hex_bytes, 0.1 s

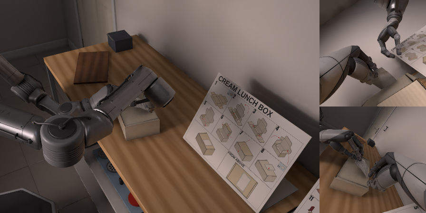R -33 762 1001, -3 97 26, -14 -26 96, 9, tips 16 38 134, 25 63 135, 6 64 135, -11 65 131. L -120 780 1071, 86 39 34, -39 92 -7, 0, tips 17 -44 134, 26 -56 135, 6 -56 136, -11 -50 131. Base. Camera 920, 0 60 80, 100 0 0

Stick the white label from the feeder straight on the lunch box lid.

800800800800800800E9D8008008008008008008008008008008008008128737FE8267EA7F3FFF800800800800800800800800800800800800800800800
